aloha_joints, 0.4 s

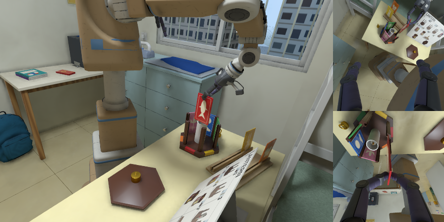R joints 101 47 -123 91 -55 39 -68, 345 -268 297, -28 47 -84, -89 -45 4, 0, tips 0 -6 145, 0 7 146. L joints 108 36 -57 142 -80 24 -93, 264 100 521, 14 -47 -87, -55 -77 33, 126, tips 0 75 146, 0 -74 147. Torso joints 656. Base. Camera -93 -896 597, 35 82 -45, 93 -35 7
[1.876, 0.632, -0.992, 2.473, -1.392, 0.420, -1.620, 1.00, 0.000, 0.075, 0.146, 0.000, -0.074, 0.147, 1.764, 0.818, -2.152, 1.592, -0.960, 0.681, -1.195, 0.00, 0.000, -0.006, 0.145, 0.000, 0.007, 0.146, 0.656, 0.000, 0.000, 0.000]

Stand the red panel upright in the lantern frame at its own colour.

[1.876, 0.633, -0.992, 2.474, -1.391, 0.420, -1.619, 1.00, 0.000, 0.075, 0.146, 0.000, -0.074, 0.147, 1.754, 0.748, -2.170, 1.592, -0.967, 0.694, -1.270, 0.00, 0.000, 0.016, 0.131, 0.000, -0.026, 0.122, 0.656, 0.000, 0.000, 0.000]
